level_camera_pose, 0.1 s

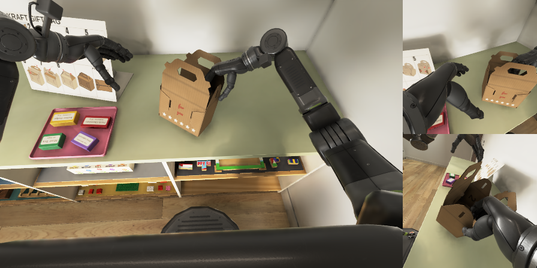R 46 437 425, -30 90 -31, -93 -19 32, 30, tips 15 24 125, 21 69 126, 4 69 125, -12 69 121, -25 72 109. L -216 320 402, 55 83 -1, -3 1 -100, 96, tips 15 16 121, 21 -111 122, 4 -111 123, -12 -111 120, -28 -109 99. Base. Head -2 57. Camera 1389, 0 85 52, 100 0 0
R512609356470590469407481532030t500500500i500500500m500500500r500500500l500500500 L446580350555583499497501400096t500500500i500500500m500500500r500500500l500500500 B500500500 E500500

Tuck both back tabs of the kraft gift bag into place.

R509609356478594473403483517030m500499500r500499500l503501500 L452576352549587499495501400096l500500501
